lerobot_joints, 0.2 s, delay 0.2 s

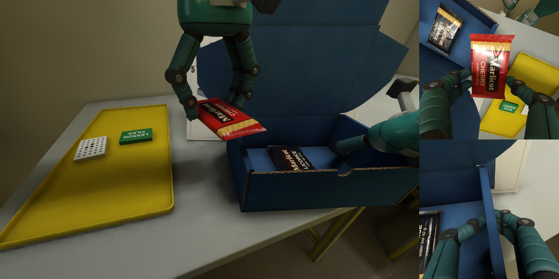R joints 55 69 -67 125 -155 67 -13, 489 -243 847, 65 0 -76, 6 -100 6, 4, tips 0 -13 144, 12 8 145, -12 8 146. L joints 123 40 -109 101 114 -61 24, 425 31 960, 0 0 -100, -64 77 0, 59, tips 0 38 145, 12 -38 147, -12 -38 146. Torso joints 475. Base. Head 7 33. Camera 196 11 1047, 83 10 -55, 12 -99 0
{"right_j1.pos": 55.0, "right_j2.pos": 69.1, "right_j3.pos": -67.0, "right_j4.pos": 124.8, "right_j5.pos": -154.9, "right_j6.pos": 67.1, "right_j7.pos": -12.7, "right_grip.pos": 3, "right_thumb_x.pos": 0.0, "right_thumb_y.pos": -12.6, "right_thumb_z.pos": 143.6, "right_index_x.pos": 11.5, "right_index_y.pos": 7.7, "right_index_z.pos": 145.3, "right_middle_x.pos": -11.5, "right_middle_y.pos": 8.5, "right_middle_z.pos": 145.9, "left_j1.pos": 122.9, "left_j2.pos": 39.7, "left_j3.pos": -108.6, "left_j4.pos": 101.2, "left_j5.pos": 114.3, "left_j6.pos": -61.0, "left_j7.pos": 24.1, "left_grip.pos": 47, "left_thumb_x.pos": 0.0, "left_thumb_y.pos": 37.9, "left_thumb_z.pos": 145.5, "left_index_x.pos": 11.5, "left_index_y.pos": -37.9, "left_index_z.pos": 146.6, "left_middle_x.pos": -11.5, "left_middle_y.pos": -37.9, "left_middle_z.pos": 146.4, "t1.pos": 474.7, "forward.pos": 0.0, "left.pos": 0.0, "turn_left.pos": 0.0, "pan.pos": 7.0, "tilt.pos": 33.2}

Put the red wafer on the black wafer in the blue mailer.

{"right_j1.pos": 55.0, "right_j2.pos": 69.3, "right_j3.pos": -66.8, "right_j4.pos": 125.1, "right_j5.pos": -155.1, "right_j6.pos": 67.0, "right_j7.pos": -12.6, "right_grip.pos": 0, "right_thumb_x.pos": 0.0, "right_thumb_y.pos": 4.4, "right_thumb_z.pos": 134.6, "right_index_x.pos": 11.5, "right_index_y.pos": -6.8, "right_index_z.pos": 137.7, "right_middle_x.pos": -11.5, "right_middle_y.pos": -8.7, "right_middle_z.pos": 137.0, "left_j1.pos": 119.8, "left_j2.pos": 21.3, "left_j3.pos": -101.4, "left_j4.pos": 77.9, "left_j5.pos": 116.6, "left_j6.pos": -68.5, "left_j7.pos": 0.1, "left_grip.pos": 35, "left_thumb_x.pos": 0.0, "left_thumb_y.pos": 21.4, "left_thumb_z.pos": 142.5, "left_index_x.pos": 11.5, "left_index_y.pos": -24.5, "left_index_z.pos": 144.7, "left_middle_x.pos": -11.5, "left_middle_y.pos": -25.3, "left_middle_z.pos": 144.6, "t1.pos": 473.9, "forward.pos": 0.0, "left.pos": -0.2, "turn_left.pos": 0.0, "pan.pos": 7.0, "tilt.pos": 33.2}
